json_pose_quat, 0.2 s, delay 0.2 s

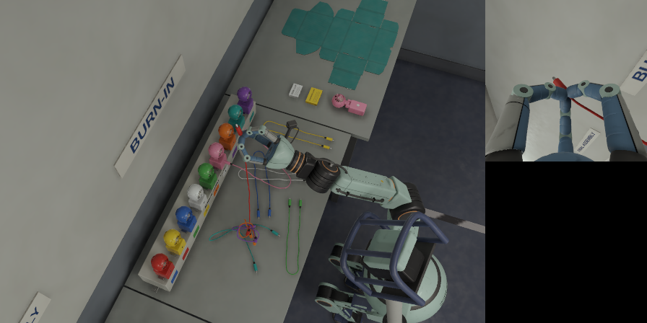R 526 109 768, 93 5 36, 34 28 -90, 1, tips 0 -6 129, 9 4 133, -9 4 132. Base. Camera 211 709 1868, 22 -42 -88, -92 -40 -4
{"arm": {"position": [0.526, 0.109, 0.768], "rotation": [0.669, -0.353, 0.441, -0.484], "gripper": 0.001, "thumb": [0.000, -0.006, 0.129], "index": [0.009, 0.004, 0.133], "middle": [-0.009, 0.004, 0.132]}, "base": [0.000, 0.000, 0.000]}

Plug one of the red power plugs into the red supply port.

{"arm": {"position": [0.526, 0.108, 0.769], "rotation": [0.670, -0.351, 0.440, -0.484], "gripper": 0.000, "thumb": [0.000, -0.002, 0.127], "index": [-0.004, -0.002, 0.122], "middle": [0.003, -0.002, 0.123]}}
